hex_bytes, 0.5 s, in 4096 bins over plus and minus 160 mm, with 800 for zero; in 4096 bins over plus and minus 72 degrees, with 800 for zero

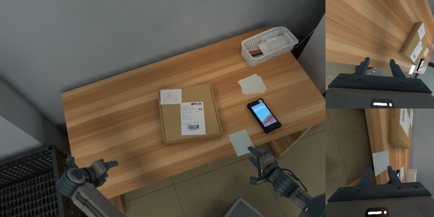R 274 1114 333, -32 61 72, -16 -79 59, 45. L -302 1017 258, 34 85 40, 69 -52 51, 60. Camera 1904, -8 89 45, 100 9 0

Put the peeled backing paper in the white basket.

8047DE8857C38057EA9658027FE802800800800745
